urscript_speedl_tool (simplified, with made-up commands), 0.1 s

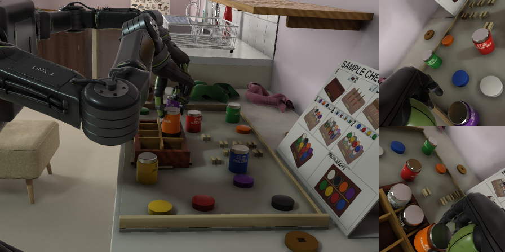R -24 306 1005, 0 100 -1, 80 1 60, 26, tips 15 18 124, 15 73 125, 6 45 63, -10 43 56, -22 42 51. L -29 322 1369, -1 100 -1, -92 0 40, 38, tips 15 -11 124, 15 -83 126, 6 -43 74, -10 -41 66, -21 -39 59. Base. Camera 1208, 2 32 95, 100 -6 0

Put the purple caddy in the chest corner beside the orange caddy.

right: speedl(in_tool([-0.004, 0.000, 0.106, 0.01, -0.06, 0.00]), a=5)
right: rq_move(228)
right: set_thumb([0.000, 0.000, 0.000])
right: set_index([0.000, 0.000, 0.000])
right: set_middle([0.000, 0.000, 0.000])
right: set_ring([0.000, 0.000, 0.000])
right: set_little([0.000, 0.000, 0.000])
left: speedl(in_tool([0.014, -0.002, 0.093, 0.00, -0.10, -0.08]), a=5)
left: rq_move(155)
left: set_thumb([0.000, 0.000, 0.000])
left: set_index([0.000, 0.000, 0.000])
left: set_middle([0.000, 0.000, 0.000])
left: set_ring([0.000, 0.000, 0.000])
left: set_little([0.000, 0.000, 0.000])
set_base([0.000, 0.000, 0.00])
